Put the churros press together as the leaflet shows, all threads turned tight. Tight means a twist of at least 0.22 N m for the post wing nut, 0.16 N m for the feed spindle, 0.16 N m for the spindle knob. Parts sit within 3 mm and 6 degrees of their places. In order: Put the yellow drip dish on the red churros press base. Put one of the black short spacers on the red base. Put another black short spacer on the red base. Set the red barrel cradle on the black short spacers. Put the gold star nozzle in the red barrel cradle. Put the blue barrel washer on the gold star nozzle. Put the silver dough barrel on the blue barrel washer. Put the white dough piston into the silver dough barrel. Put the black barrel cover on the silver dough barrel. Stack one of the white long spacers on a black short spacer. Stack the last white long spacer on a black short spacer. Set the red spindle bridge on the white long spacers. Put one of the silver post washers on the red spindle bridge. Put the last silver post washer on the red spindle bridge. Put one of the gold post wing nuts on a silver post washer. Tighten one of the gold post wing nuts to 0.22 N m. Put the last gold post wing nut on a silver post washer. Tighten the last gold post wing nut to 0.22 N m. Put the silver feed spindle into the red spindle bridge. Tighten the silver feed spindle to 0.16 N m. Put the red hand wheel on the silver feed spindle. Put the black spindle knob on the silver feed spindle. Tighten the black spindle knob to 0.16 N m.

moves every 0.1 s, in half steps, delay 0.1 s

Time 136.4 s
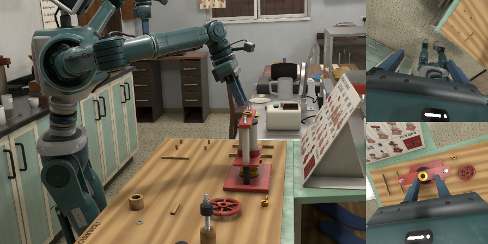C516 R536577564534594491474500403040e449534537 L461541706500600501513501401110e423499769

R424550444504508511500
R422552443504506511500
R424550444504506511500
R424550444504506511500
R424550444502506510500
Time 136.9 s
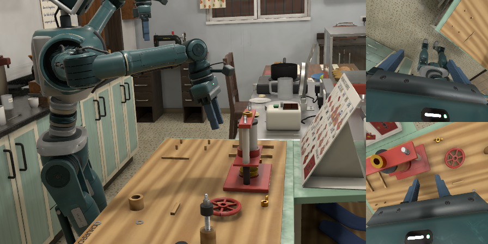C516 R516591549525597493468501405040e431543528 L461541706500600501513501401110e423499769

R424550444502508510500
R423550446504506511500
R423550446505506509500
R422550443504508511500e432522496
R424550444504506511500e441524500
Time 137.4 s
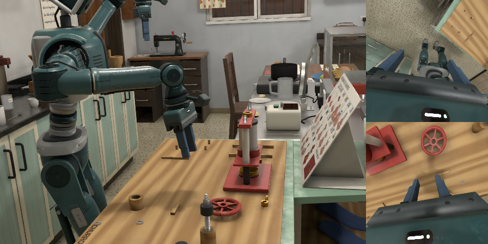C516 R495605533516599495462501407040e412549524 L461541706500600501513501401110e423499769

R426548445504506511500
R424550444504506511500
R422550445502508510500
R423550446503508508500
R427552448505506509500e462510507
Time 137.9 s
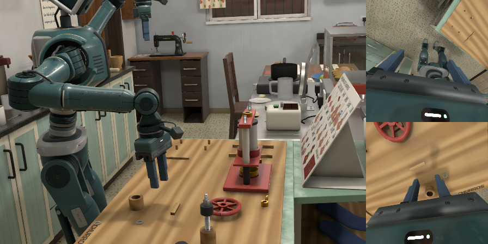C516 R474619517507600497456501410040e397552525 L461541706500600501513501401110e423499769

R435554454504506511500e473508506
R457554468503506508500e488506503
R479548484502504505500
R495526496
R498508499499500502500
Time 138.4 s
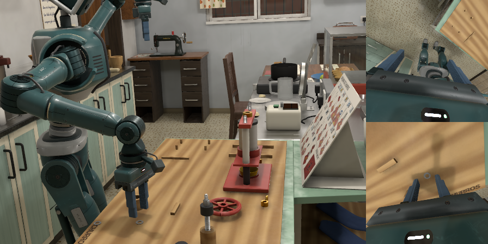C516 R465632510501600500453501412040e394553525 L461541706500600501513501401110e423499769

hold
hold
hold
R502518501
R502534501500502500500
R500532500
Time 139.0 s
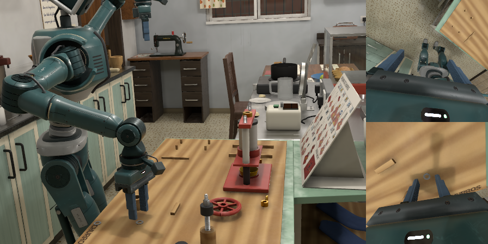C516 R465634510500600500453500412040e396553525 L461541706500600501513501401110e423499769

R500522500
R500512500
hold
R500506500500500500469
hold
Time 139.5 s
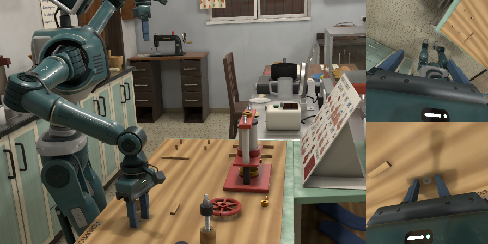C516 R465638510501600500452500412040e397553525 L461541706500600501513501401110e423499769

hold
hold
hold
hold
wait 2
R498480499
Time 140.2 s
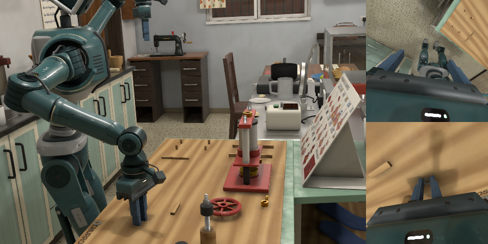C516 R465638510501600500452500412018e397553525 L461541706500600501513501401110e423499769

R502454501500504500500e483506503
R519434511500514500500e490504502
R539428522500524500500e517496497
R560432531499528502500e543492493
R574440540500528500500
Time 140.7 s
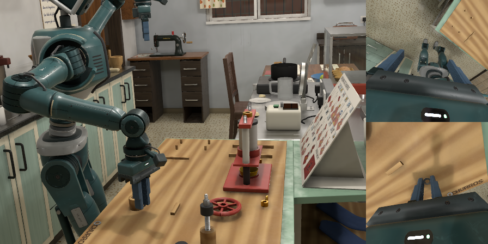C516 R470623513501600500441500419018e399552525 L461541706500600501513501401110e423499769

R582442543500528500500
R579444544500528500500
R579444544500528500500
R580444542500528500500
R580446542501528498500
